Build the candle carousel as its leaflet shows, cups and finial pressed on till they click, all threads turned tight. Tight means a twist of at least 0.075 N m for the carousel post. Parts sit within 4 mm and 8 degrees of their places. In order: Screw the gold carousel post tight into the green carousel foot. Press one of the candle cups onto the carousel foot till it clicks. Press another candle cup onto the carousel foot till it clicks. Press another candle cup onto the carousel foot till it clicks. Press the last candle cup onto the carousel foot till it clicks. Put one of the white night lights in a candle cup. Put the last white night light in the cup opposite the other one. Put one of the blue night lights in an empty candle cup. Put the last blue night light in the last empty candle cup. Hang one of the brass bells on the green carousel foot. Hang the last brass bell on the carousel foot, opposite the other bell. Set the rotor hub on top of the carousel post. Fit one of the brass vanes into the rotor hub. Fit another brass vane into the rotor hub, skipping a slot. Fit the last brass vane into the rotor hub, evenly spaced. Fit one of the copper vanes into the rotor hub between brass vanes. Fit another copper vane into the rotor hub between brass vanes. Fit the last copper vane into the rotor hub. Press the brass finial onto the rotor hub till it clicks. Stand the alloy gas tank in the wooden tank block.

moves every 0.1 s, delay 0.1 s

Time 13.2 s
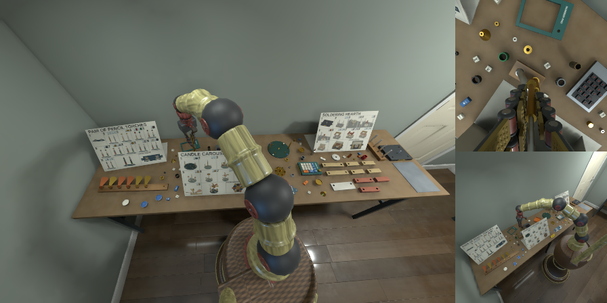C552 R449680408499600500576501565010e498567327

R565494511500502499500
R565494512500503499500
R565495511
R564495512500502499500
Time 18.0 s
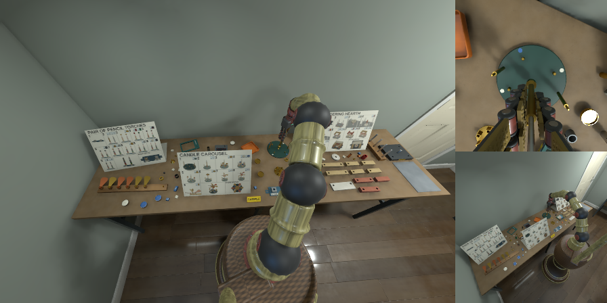C552 R599701436500600501588500548010e568583346

hold
R499498498
hold
R500499498
R500501499
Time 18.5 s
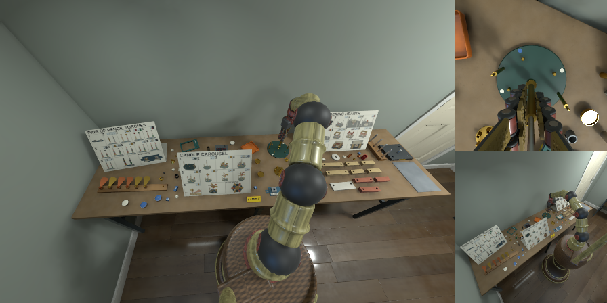C552 R599701436500600502588500548010e568583346

R500503499
R499503499
R499503498
R499503498
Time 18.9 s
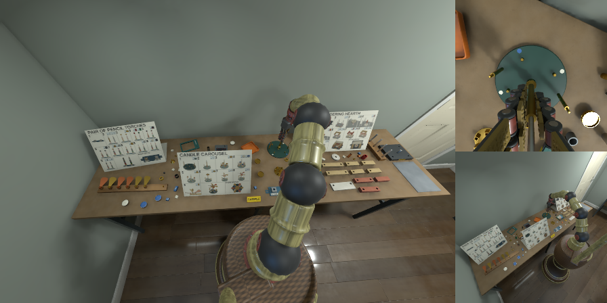C552 R599703436499600502588500548010e568584347

R499503498
R500502499
R500497498
hold
